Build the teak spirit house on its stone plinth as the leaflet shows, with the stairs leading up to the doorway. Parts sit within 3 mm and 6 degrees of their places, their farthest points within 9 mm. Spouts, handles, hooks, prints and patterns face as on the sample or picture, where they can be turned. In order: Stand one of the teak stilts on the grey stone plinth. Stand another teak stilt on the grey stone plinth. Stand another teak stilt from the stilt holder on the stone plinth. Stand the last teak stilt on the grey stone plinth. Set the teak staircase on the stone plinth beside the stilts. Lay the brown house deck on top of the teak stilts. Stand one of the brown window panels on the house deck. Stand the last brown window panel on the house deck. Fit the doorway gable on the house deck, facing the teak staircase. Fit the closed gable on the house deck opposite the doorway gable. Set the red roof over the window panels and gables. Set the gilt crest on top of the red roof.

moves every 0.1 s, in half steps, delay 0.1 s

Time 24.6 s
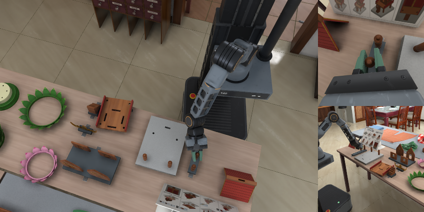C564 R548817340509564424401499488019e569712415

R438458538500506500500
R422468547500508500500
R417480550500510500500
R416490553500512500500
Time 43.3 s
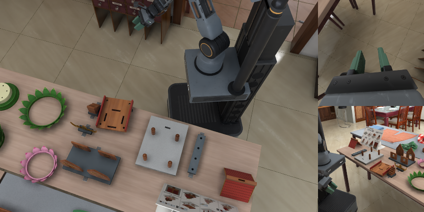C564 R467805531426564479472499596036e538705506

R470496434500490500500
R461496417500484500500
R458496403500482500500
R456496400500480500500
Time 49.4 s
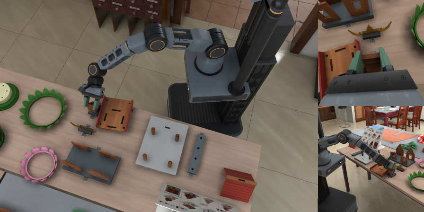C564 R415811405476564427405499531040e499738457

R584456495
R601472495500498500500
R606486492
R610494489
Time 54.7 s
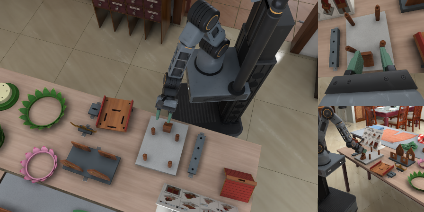C564 R506804385481566427403500525041e544697448

R408504538504494499500
R404510539504494499500
R404514539504494499500
R407520537504494499500
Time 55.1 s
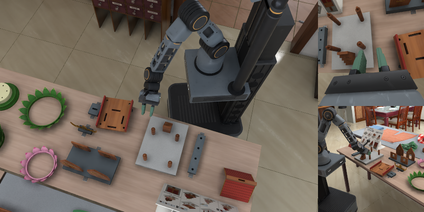C564 R483804393485568429402500521029e531702452

R414530536504494499500
R425540533504494499500
R452542522
R477538511
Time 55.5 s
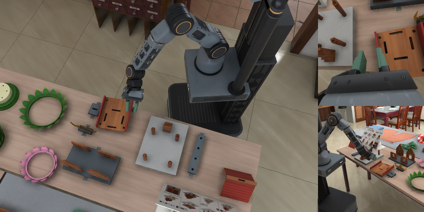C564 R467810399488571430401500517029e521709453

R495522502
hold
hold
R500500500
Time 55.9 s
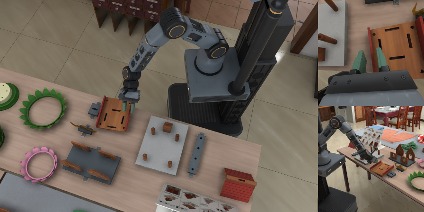C564 R464815401488571430401500516029e517713453

R499504497
R499518491
R497534484501498503500
R496540482
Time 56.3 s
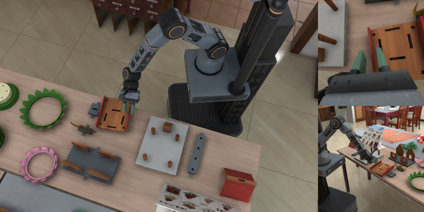C564 R463817400488571430401500516029e516714452

R497534484
R499518491
hold
hold
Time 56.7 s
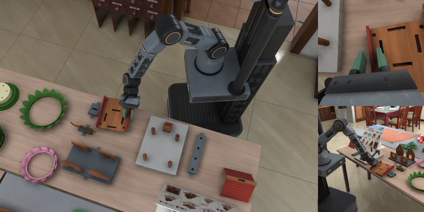C564 R463824397488571431401499516029e512719449

R500500500500500500471
hold
hold
hold
hold
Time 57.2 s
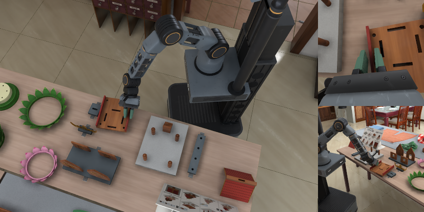C564 R463824397488571431401499516015e512719449

hold
hold
hold
R500484500
R500466500
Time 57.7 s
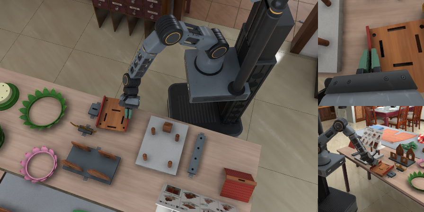C564 R463824397488571431401499516007e512719449

R500448500
R499434502
R499418502
R500402500
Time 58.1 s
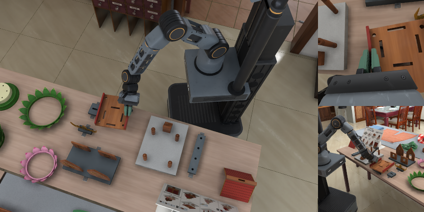C564 R463812397488571431401499516007e520710452

R498394499
R498394499
R498394499
R498394499
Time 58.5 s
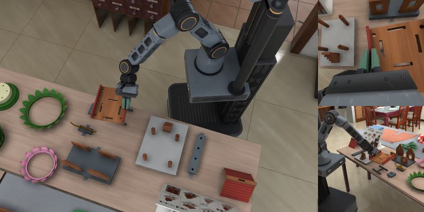C564 R463792397488571431401499516007e528703455

R500398500
R500406500
R500426500
R498448499
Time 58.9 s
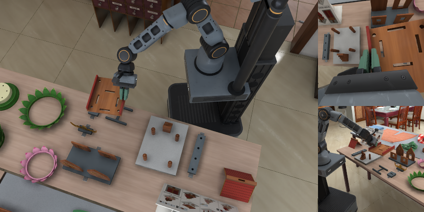C564 R463771397488571431401499516007e538697459

R498474499
hold
hold
B500500499
B503500493
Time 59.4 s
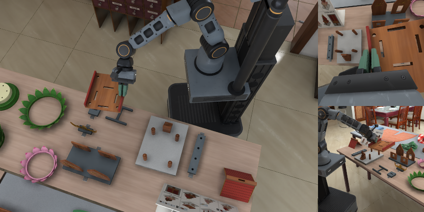C564 R463764397488571430401499516007e541695460

B508500482
B514500469
B520499457
R497498503 B524499446
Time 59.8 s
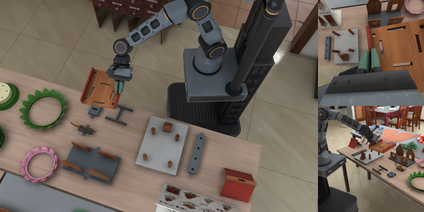C564 R456764402485571431402499520007e537695462

B528498438
B531498432
R499500502501502503500 B534498426
B535498424
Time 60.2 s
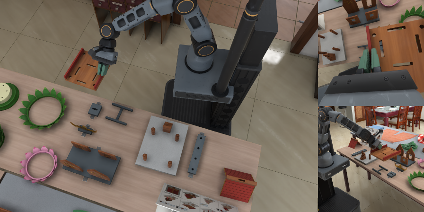C564 R434764427473571435407499538007e524695471

B535497423
B535497424
B533498429
B530498436
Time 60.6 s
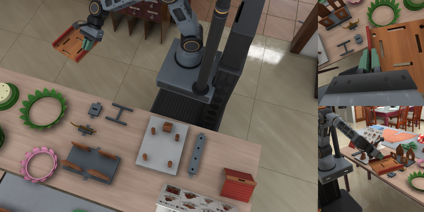C564 R413764464458571444419498559007e511695485

B526498443
B523499452
B518499464
B511499475
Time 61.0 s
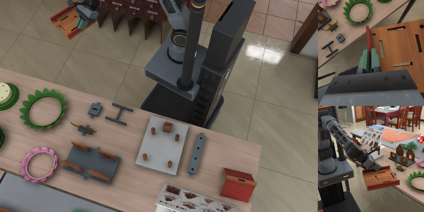C564 R402764495448571452431498572007e502695499

R503496497 B505499487
R501496496 B502499498
B501499506
B502500512
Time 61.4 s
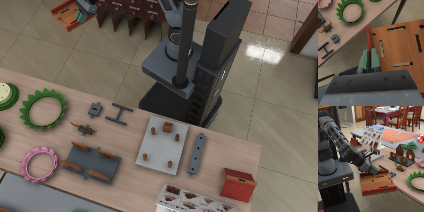C564 R400764503446571455434498575007e501695502

B503500519
B505500524
R501500498500498500500 B506500530
B507500536
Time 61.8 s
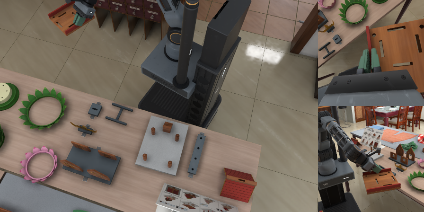C564 R398764495449571451430498571007e498695500

B507500542
R500498500 B509500547
R500498500 B510500551
B511500556
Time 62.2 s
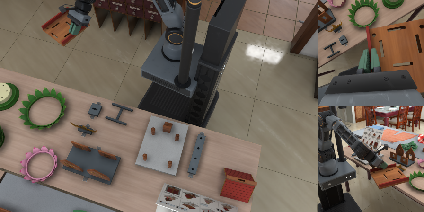C564 R395764479456571445421499561007e492695496

B511500561
B512500566
R500498500 B513500570
B514501575
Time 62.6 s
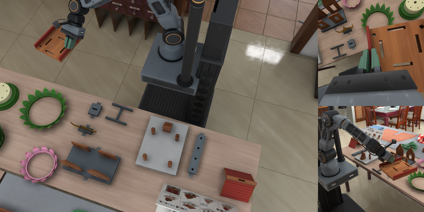C564 R394764458465571439412499548007e488695491

R501498498 B515501578
B515501580
B515501583
B516501586
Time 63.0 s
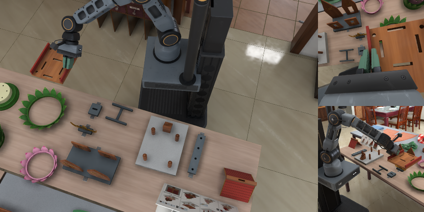C564 R398764429480571433404499528007e483695482

B517501587
B517501588
B516501589
B516501590
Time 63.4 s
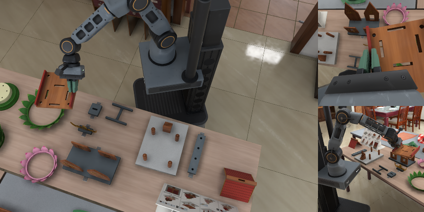C564 R410764398497571430400499503007e479695471

B517502591
B517501589
B517501587
B516501586
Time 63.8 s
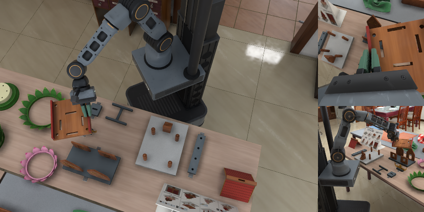C564 R431764370516571431403499477007e478695458

B516502587
B516502584
B516501580
B515501576
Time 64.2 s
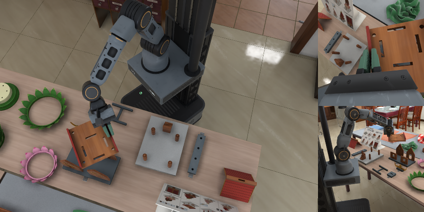C564 R460764347534571438413499451007e481695444

B514501574
B513501571
B512501565
B512501561
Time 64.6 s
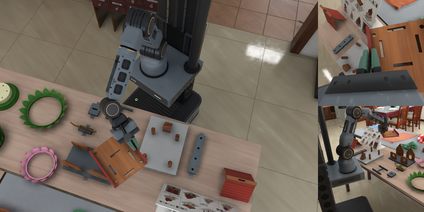C564 R483764336545571446424499435007e485695437

R497498501 B511501556
B510501551
B509501545
B508501540
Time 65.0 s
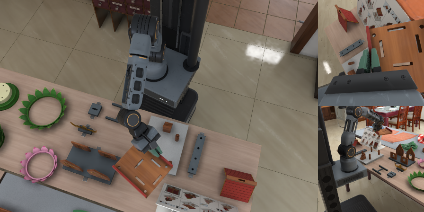C564 R505764331554571455436499423007e490695430

B507501535
B505501529
B504501523
R497498501 B503501517
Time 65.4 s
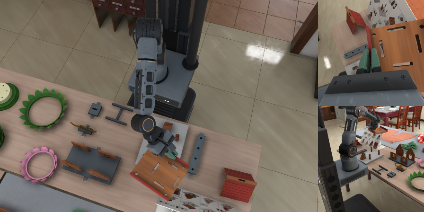C564 R519764329558571461445499416007e493695426

R496500499 B503501511
B502501506
hold
R499498502
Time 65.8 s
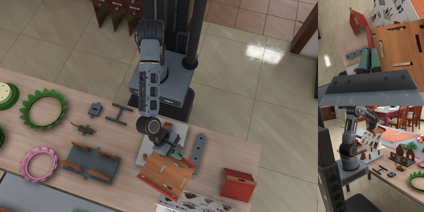C564 R524764329560571463448499414007e495695424

hold
hold
R500496500 B500500500
R500486500496506501500
